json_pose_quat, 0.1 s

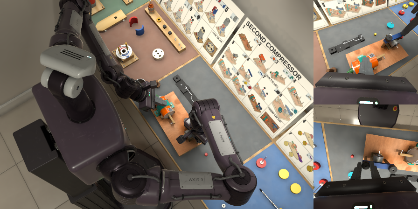R 384 -101 95, 0 0 -100, -24 97 0, 25. L 341 100 95, 57 -32 -76, -49 -87 0, 0. Base. Camera 99 -461 1516, 14 37 -92, 87 -49 -7
{"right": {"position": [0.384, -0.101, 0.095], "rotation": [0.001, 0.119, -0.993, 0.000], "gripper": 0.025}, "left": {"position": [0.341, 0.100, 0.095], "rotation": [0.089, 0.906, -0.239, 0.338], "gripper": 0.000}, "base": [0.000, 0.000, 0.000]}

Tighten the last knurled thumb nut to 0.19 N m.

{"right": {"position": [0.385, -0.101, 0.094], "rotation": [0.002, 0.089, -0.996, 0.001], "gripper": 0.000}, "left": {"position": [0.340, 0.101, 0.087], "rotation": [0.086, 0.908, -0.241, 0.331]}}
